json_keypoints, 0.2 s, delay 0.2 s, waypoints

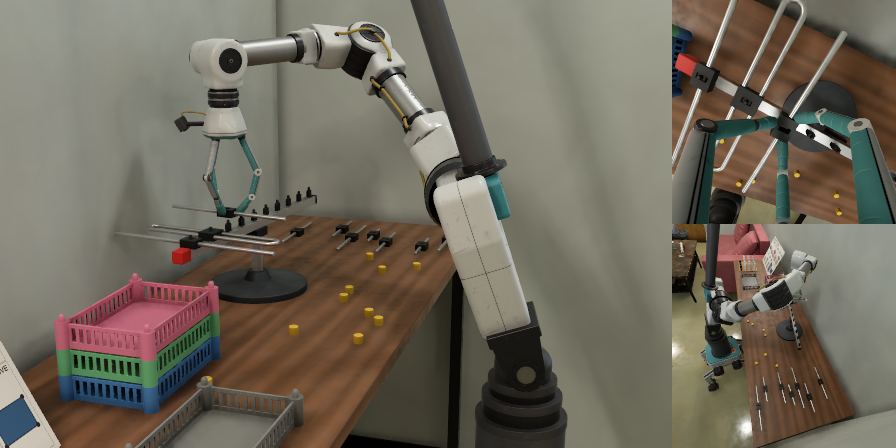R 576 -160 194, 0 0 -100, -31 -95 0, 28, tips 0 -16 196, 20 10 198, -21 10 198. Base. Camera 140 1525 597, 13 -96 -24, -99 -13 0
{"arm": {"points": [575.9, -159.9, 314.3, 583.5, -136.8, 194.4, 568.7, -182.6, 194.3], "thumb": [0.0, -15.9, 196.2], "index": [20.0, 9.9, 197.9], "middle": [-20.8, 9.9, 197.8]}, "base": [0.0, 0.0, 0.000]}

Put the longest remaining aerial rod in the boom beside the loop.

{"arm": {"points": [573.7, -159.8, 308.3, 579.4, -144.0, 188.3, 568.8, -175.9, 188.3], "thumb": [0.0, -6.4, 193.4], "index": [-7.9, 1.7, 187.9], "middle": [8.2, 1.9, 187.8]}, "base": [-0.2, -0.1, 0.000]}
